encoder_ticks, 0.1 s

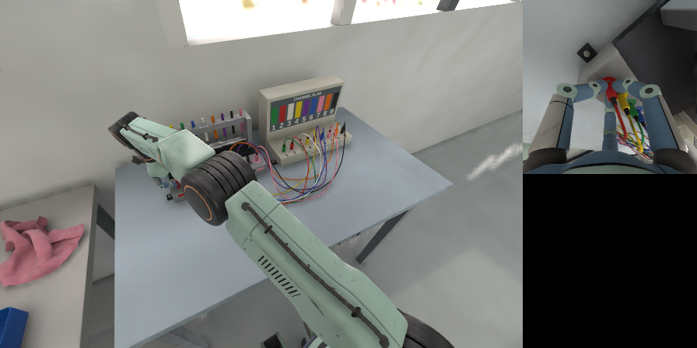R joints -25 57 37 -17 79 95, 621 239 63, 7 -21 -98, 38 -90 22, 9, tips 0 -12 143, 10 7 144, -11 7 144. Torso joints 233. Base. Camera 46 176 631, 62 -29 -73, -42 -91 0
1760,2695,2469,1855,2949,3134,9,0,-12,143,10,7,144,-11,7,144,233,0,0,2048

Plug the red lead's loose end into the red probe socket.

1761,2706,2458,1859,2952,3131,0,0,-1,137,-2,-2,137,2,-2,136,233,0,0,2048
